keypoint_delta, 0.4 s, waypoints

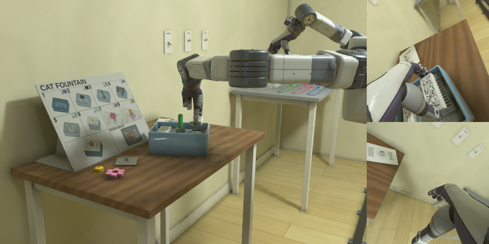R 417 135 1654, 0 100 0, -68 0 73, 96, tips 15 -12 123, 21 106 124, 4 106 125, -13 107 122, -28 104 102. L 50 312 1317, 0 100 0, -11 0 -99, 85, tips 15 5 125, 24 -96 125, 6 -96 125, -10 -43 56, -22 -42 51. Base. Camera 434, 0 24 97, 100 0 0

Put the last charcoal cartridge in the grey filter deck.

R500500500t500500500 L494530503519496507513501478t501482503i499509501m501509500r500500500l501500500 B500500500
